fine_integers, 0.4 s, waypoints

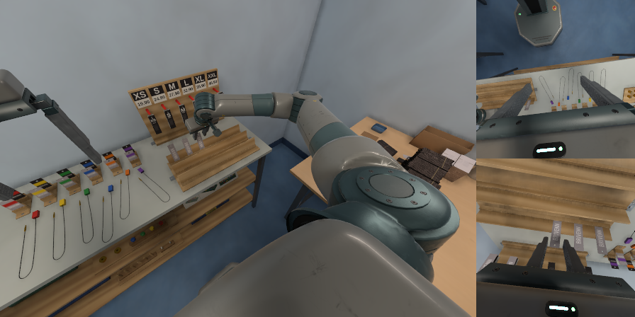R 707 -250 112, 52 0 -86, 1 100 0, 39. L 473 131 373, 0 0 -100, 0 100 0, 128. Base. Camera 118 -47 620, 53 -39 -75, -60 -80 0
70702,-25012,11169,121,25988,-36,3948,47262,13066,37274,2,-31398,-24,12800,0,0,0

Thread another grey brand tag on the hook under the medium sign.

72121,-25038,8694,93,25876,-123,3948,47313,13001,37258,2,-31403,-15,12800,48,-21,-2
